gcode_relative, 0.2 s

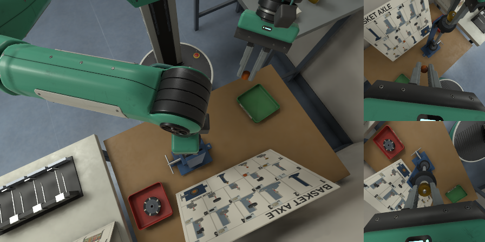R 654 -107 360, 0 -1 -100, -94 33 0, 28. L 571 77 397, 39 -39 -84, -71 -71 0, 17. Base. Camera 757 -125 812, -30 4 -95, 34 94 -7

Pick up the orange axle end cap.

T1 G91 G1 X0.0 Y0.0 Z0.0 A0.0 B0.0 C0.0 S43.3
T2 G91 G1 X0.0 Y0.0 Z0.0 A0.0 B0.0 C0.0 S8.5
